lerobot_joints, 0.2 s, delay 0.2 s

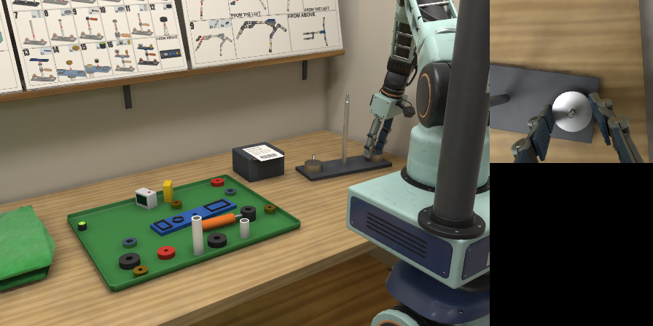R joints 36 57 -8 77 28 40 -72, 547 -379 51, 24 4 -97, 20 -98 0, 52. Torso joints 437. Base. Camera -451 705 568, 79 -49 -36, -53 -85 -2
{"j1.pos": 36.0, "j2.pos": 57.1, "j3.pos": -8.2, "j4.pos": 77.0, "j5.pos": 27.9, "j6.pos": 40.4, "j7.pos": -71.8, "grip.pos": 37, "t1.pos": 437.2, "forward.pos": 0.0, "left.pos": 0.0, "turn_left.pos": 0.0}

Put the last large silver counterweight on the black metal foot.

{"j1.pos": 36.0, "j2.pos": 57.2, "j3.pos": -8.2, "j4.pos": 77.0, "j5.pos": 27.9, "j6.pos": 40.3, "j7.pos": -71.8, "grip.pos": 48, "t1.pos": 437.2, "forward.pos": 0.0, "left.pos": 0.0, "turn_left.pos": 0.0}
